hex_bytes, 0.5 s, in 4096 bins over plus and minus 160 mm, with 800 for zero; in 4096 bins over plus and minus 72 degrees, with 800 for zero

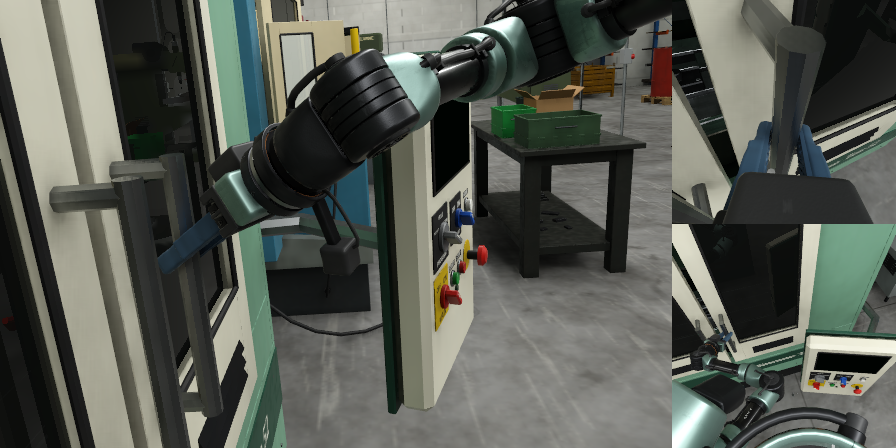R -158 165 507, -72 54 43, 51 0 86, 22. Camera 1302, -2 28 96, 100 8 0

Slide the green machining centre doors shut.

7D977E7C5800800800FEB
